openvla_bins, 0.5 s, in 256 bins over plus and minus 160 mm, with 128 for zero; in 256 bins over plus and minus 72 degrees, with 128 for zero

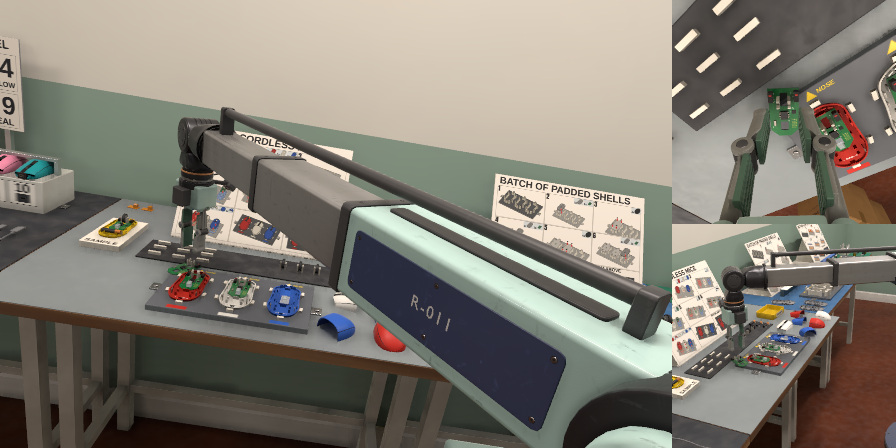R -306 38 979, -16 93 32, 82 31 -48, 27. Camera 1275, 16 -93 -33

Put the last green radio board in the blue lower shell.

124 149 136 128 128 128 72
